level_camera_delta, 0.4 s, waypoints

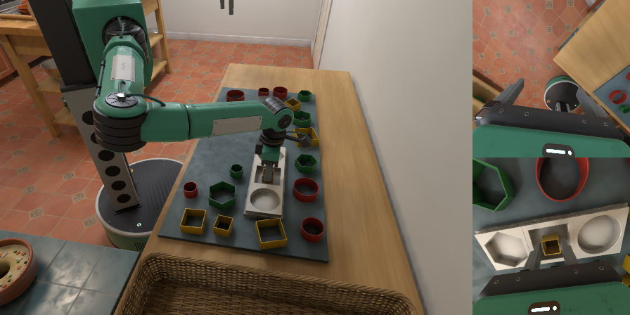R 99 600 615, -1 100 0, -17 0 -99, 39. L -49 367 1557, 0 100 0, 39 0 -92, 110. Base. Camera 1448, 0 66 75, 100 0 0

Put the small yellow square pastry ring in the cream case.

R500497500500500500517 L500500500500500500500
